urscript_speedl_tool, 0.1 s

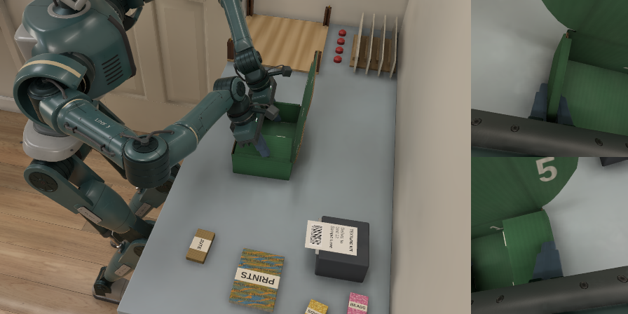R 77 898 876, 44 90 -8, -21 1 -98, 0. L 127 973 1101, 43 90 -7, -18 1 -98, 9. Base. Camera 995, 0 72 69, 100 0 0

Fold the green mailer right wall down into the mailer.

speedl(in_tool([0.000, 0.000, 0.000, 0.00, 0.00, 0.00]), a=5) # right
rq_move(255) # right
speedl(in_tool([0.000, 0.000, 0.000, 0.00, 0.00, 0.00]), a=5) # left
rq_move(255) # left
set_base([0.000, 0.000, 0.00])
